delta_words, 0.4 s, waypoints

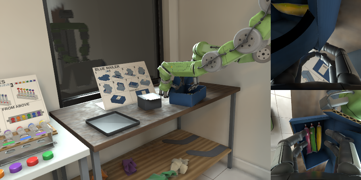R 308 308 1263, -28 93 25, -70 -38 61, 50, tips 18 -32 147, 18 34 147, -18 33 147, -18 -33 147. L 184 373 1330, 7 78 62, -60 53 -60, 0, tips 18 9 143, 18 -1 143, -18 -6 143, -18 4 142. Base. Camera 426, -2 24 97, 100 7 0

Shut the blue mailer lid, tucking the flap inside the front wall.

R right 4 down 7 near 4 tipaway 4 tipleft 4 open 2t500500500i500502500m500500500r500499500 L right 0 cw 1t500498498i500505497m500506497r500494497 B501500500
